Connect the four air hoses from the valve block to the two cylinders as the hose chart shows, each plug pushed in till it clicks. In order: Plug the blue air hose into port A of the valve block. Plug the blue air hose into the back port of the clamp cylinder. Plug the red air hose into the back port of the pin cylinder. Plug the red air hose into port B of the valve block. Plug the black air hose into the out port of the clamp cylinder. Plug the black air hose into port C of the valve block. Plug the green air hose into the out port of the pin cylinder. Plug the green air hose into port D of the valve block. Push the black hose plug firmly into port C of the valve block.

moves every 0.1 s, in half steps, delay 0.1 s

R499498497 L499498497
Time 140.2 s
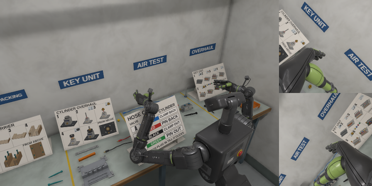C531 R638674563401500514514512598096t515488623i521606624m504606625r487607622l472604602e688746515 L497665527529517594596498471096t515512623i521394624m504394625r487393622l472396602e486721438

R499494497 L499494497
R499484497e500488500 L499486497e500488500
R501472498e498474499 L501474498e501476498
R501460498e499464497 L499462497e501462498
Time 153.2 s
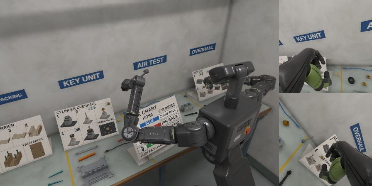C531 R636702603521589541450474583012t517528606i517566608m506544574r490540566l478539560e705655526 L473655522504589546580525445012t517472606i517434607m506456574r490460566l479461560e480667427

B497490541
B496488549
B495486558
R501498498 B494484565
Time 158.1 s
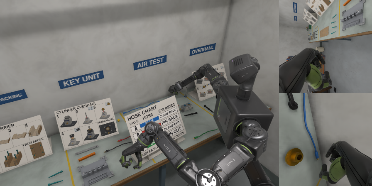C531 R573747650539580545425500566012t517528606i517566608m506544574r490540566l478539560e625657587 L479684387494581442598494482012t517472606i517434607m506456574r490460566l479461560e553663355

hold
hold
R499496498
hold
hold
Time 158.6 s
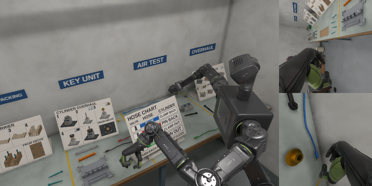C531 R573747650539580545425500566012t517528606i517566608m506544574r490540566l478539560e625657587 L479684387494581442598494482012t517472606i517434607m506456574r490460566l479461560e553663355

hold
R492512507500498500500
R481528518500496500500
R477540523500496500500 L501500497
R479542525500496500500e446534492
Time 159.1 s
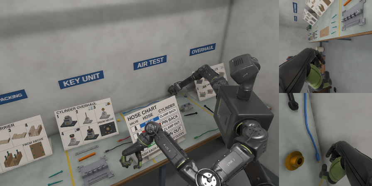C531 R570751653539580546423500564012t517528606i517566608m506544574r490540566l478539560e618661587 L479684387494581442598494482012t517472606i517434607m506456574r490460566l479461560e553663355

R491536516 Le501494497
R501524508
R514520508
R516518509i499503500
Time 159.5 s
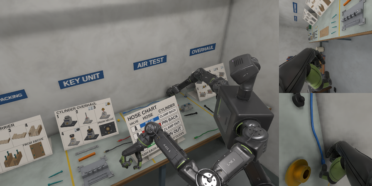C531 R568758655537580547422500563011t517528606i518564608m506544574r490540566l478539560e613665586 L479684386494581442598494482012t517472606i517434607m506456574r490460566l479461560e553662354

R512510509i499503500
R508504505
Ri499504501
Rt501499501
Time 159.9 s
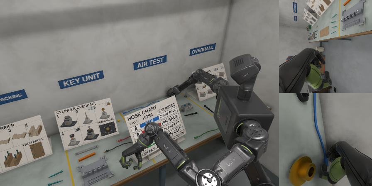C531 R569760656537580548422499562010t517529606i518564607m506544574r490540566l478539560e612666585 L479685386494581442598494482012t517472606i517434607m506456574r490460566l479461560e553662354

R506502506i499505502
R506498506
R506494506
R508494504i499506502
R511494500
R514494497t500499501
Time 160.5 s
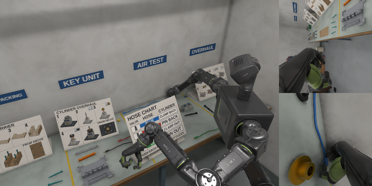C531 R570759656537580547422500562012t518528606i518566608m506544574r490540566l478539560e613665586 L478685387494581442598494482012t517472606i517434607m506456574r490460566l479461560e553662355

R515496495
R514498493t499500500i499501500
R513500489t500500499i500499499
R508502493500500500500t500503498i500497498
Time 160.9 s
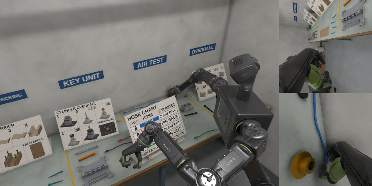C531 R572759655538580547422500563015t517527607i517570609m506544574r490540566l478539560e615664586 L479684387494581442598494482012t517472606i517434607m506456574r490460566l479461560e553662354

R503504497t501507497i501493497m500500497r500500497l501500498
R499504498t501511496i502489496l501500497
R499502498t501514495i502486495m500500497r500500497
Rt501509497i502491497m500500497r500500497l501500497
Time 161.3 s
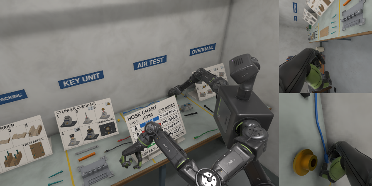C531 R572760655538580547422500563006t518533604i518564605m506544572r490540564l479539558e615665586 L479684387494581442598494482012t517472606i517434607m506456574r490460566l479461560e553662354

Rt501504499i501497500m500500497r500500497
Rt501499500i500501501m500500497l501500498
Rt500496501i499503502m500500497r500500497l500500498
R501502497t500498501i499502501m500500497
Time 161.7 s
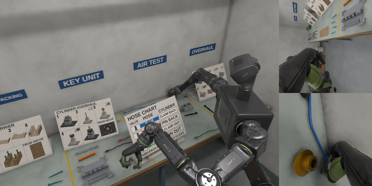C531 R572760655538580547422500563001t518537604i519562605m506544568r490540561l479539555e614665586 L479684387494581442598494482012t517472606i517434607m506456574r490460566l479461560e553662354

R501504497t500506498i500495499m500501498r500501499l500501499
R501506497t502516493i503486494r500502499l500501499
Rt503519490i504482491m500501499
Rm500500498r499501498l500501498
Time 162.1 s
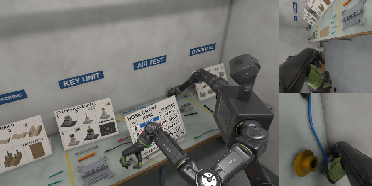C531 R572760655538580547422499563001t518537604i519561605m506544565r490541559l479540553e614665586 L479684387494581442598494482012t517472606i517434607m506456574r490460566l479461560e553662354

R502508495t502519489i502482491m500500498r499501498
hold
Rr500501499l500501499
Rt503518488r500501499
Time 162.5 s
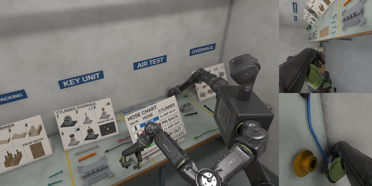C531 R572760655538580547423499563000t517538605i519561606m506545563r490542557l478541552e614665586 L479685387494581442598494482012t517472606i517434607m506456574r490460566l479461560e553662355

hold
hold
hold
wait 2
R503494490509498490500
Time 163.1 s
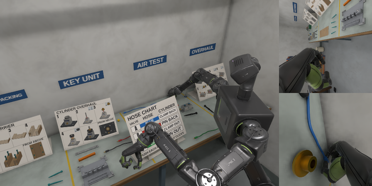C531 R572760655537580547423499563000t517538605i519561606m506545563r490543556l478542551e614665586 L479685387494581442598494482012t517472606i517434607m506456574r490460566l479461560e553662355

R503478486519498482500
R507452485531498474500t504520486i503481488m500501499
R512428485540498469500
R514412484545498465500
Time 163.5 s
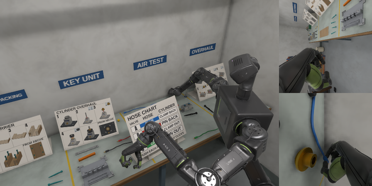C531 R574751653549561562422500562001t518537606i518561607m506545563r490543556l478542551e616663586 L478684387494581442598494482012t517472606i517434607m506456574r490460566l479461560e553662354

R517402488548496463500
R519392493548494463500
R521384499546494464500
R517378500543494467500
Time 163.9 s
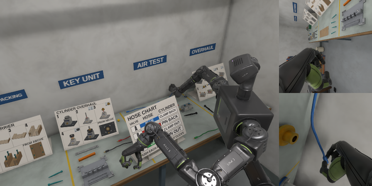C531 R578728652557523579419500559001t520537606i518560606m506546563r490543556l478542551e620659587 L479684387494581442598494482012t517472606i517434607m506456574r490460566l479461560e553662354

R512374498541492472500
R513372500538492476500
R513372502535494479500
R508370499529494481500e556476497
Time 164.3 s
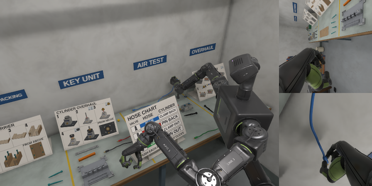C531 R580704653555493583416500555001t520537606i518560606m506546563r490543556l478542551e628655587 L479684387494581442598494482012t517472606i517434607m506456574r490460566l479461560e553662354

R501370496524494485500e557482494
R492372490521492488500
R483374487519492489500
R470378481517492489500t500521484i504482489
